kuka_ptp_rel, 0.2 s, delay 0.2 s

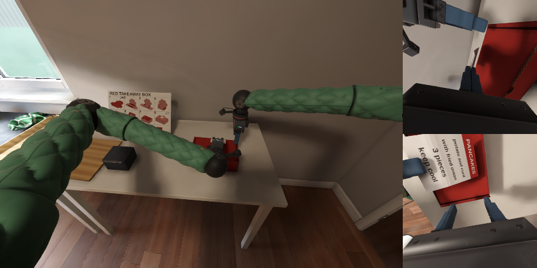R joints 98 38 -106 105 92 -77 -21, 757 -119 151, 0 0 -100, 100 -6 0, 64. L joints 85 28 -110 127 2 -94 17, 700 -25 159, 95 -6 -31, -31 2 -95, 0. Torso joints 654. Base. Head 5 38. Camera 151 6 645, 78 7 -62, 9 -100 0

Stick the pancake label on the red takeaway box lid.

R: PTP_REL {A1 -0.02, A2 0.04, A3 0.00, A4 -0.02, A5 0.01, A6 0.03, A7 -0.07}
L: PTP_REL {A1 -0.03, A2 -0.10, A3 0.01, A4 -0.07, A5 0.03, A6 -0.04, A7 -0.02}
